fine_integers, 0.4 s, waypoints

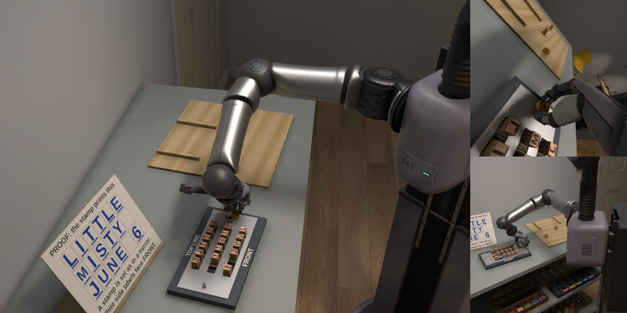R 390 -290 37, 0 0 -100, -91 -42 0, 22, tips 12 21 105, 20 56 106, 5 57 105, -8 34 55. Base. Camera 1001 448 935, -51 -61 -61, -77 64 0
39000,-28971,3733,-26452,16914,72,2226,1248,2144,10486,1989,5587,10565,522,5674,10522,-809,3350,5531,0,0,0

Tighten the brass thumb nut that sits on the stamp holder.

39183,-28947,3676,-21216,23135,-5,425,1373,3418,10126,1914,5056,10377,526,5166,10343,-809,3350,5231,1,0,0
